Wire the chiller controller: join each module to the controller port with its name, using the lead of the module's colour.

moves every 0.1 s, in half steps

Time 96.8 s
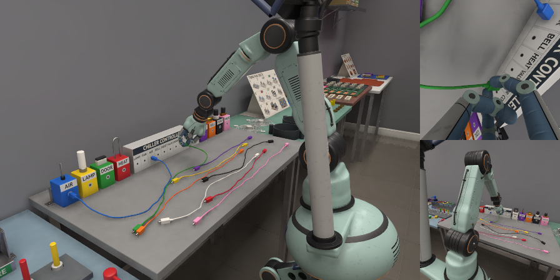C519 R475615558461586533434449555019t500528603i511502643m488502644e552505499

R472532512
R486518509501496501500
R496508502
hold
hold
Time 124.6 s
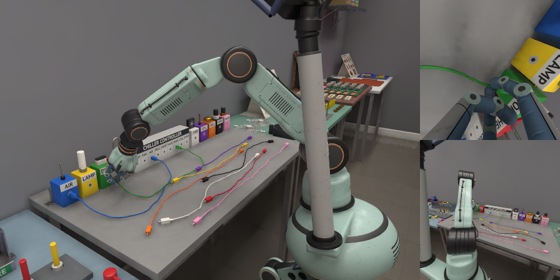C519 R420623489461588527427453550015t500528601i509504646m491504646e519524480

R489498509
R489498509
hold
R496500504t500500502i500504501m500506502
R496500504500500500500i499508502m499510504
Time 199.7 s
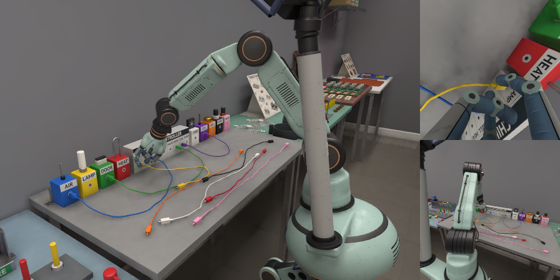C519 R440619518461588526426453548029t500529602i517510646m483510646e534513491

R527466489499470499500
R532476486499464499500
R535484483499462499500
R536490482500462497500
R536496482500462497500
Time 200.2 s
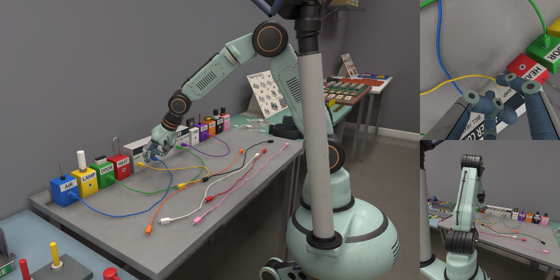C519 R447613514456589513415454526029t500529602i517510646m483510646e545506491

R538500481500460497500
R538504481500460497500
R536504482499460499500
R536504482499460499500
R536504482501460499500
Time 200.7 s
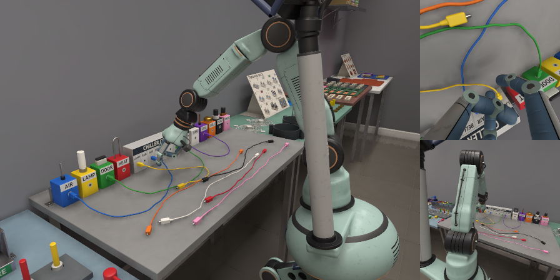C519 R458614508456589495411455491029t500529602i517510646m483510646e551503491

R538506481501460499500
R535506481500460497500
R535506481500462497500
R535506481501462499500
R535506481501462499500
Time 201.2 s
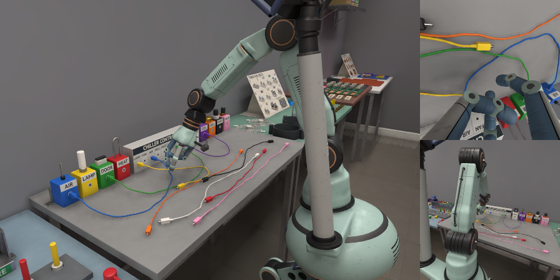C519 R468615503461590481419457460029t500529602i517510646m483510646e555502491

R533508482500460497500
R531508482500462497500
R525506485501472499500
R519504488500482500500
R511502494500490500500
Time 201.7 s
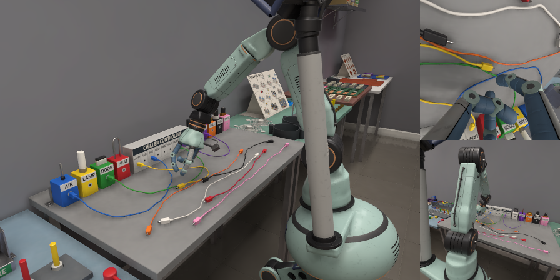C519 R476617498469591471434458438029t500528603i517510646m483510646e555502492

hold
hold
R504516501500496500500
R509534503500494500500
R506546503499494499500
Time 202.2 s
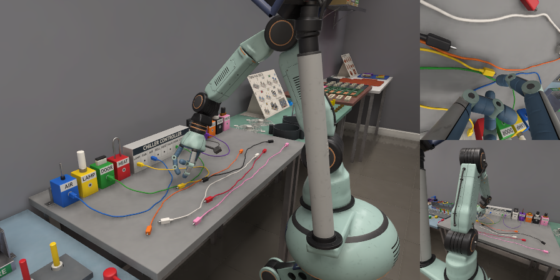C519 R478621498470591470436458436029t500529602i517510646m483510646e553503493

R504548501500494500500
R503538503500496500500
R501524501
R500510500
hold
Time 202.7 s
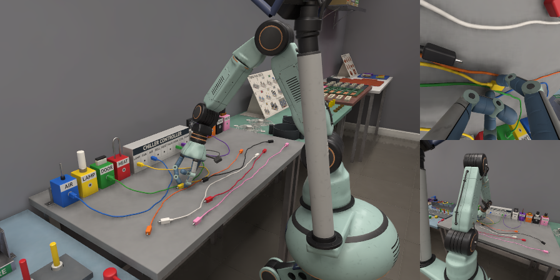C519 R478629498471591469438458434029t500529602i517510646m483510646e548506496

R500500500
hold
Ri491495500m508495500
Ri483490490m517490490
Ri483490490m517490490
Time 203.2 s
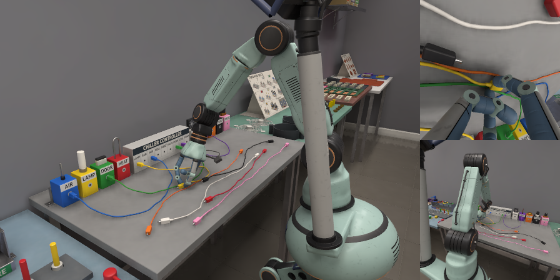C519 R478629498471591469438458434020t500529602i512504645m488504645e548506496

Ri483491489m517491489
Ri481496489m519495489
Ri479499488m521499488
Ri479500489
Rt500500499
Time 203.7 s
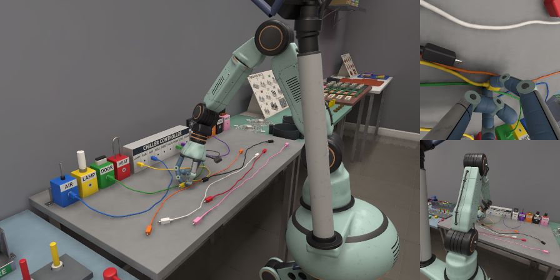C519 R478629498471591469438458434019t500529602i512501643m488502643e548506496

hold
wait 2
R497482497500504500500
R490464496500510500500
R477454489499520501500
R461452483499532501500
